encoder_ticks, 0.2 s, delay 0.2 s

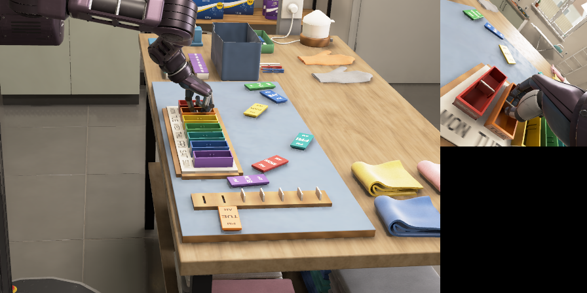R joints 84 11 -122 104 36 -71 116, 467 38 54, 0 0 -100, 100 -1 0, 8, tips 12 29 105, 20 49 105, 5 49 105, -8 35 50, -18 34 45. Torso joints 746. Base. Camera 219 -1770 773, 16 90 -41, 99 -15 5
3008,2170,656,3227,2458,1239,3368,8,12,29,105,20,49,105,5,49,105,-8,35,50,-18,34,45,746,0,0,2048

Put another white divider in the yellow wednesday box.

3012,2172,659,3232,2462,1236,3366,9,12,28,105,20,50,106,5,50,105,-8,33,53,-18,34,46,746,0,0,2048
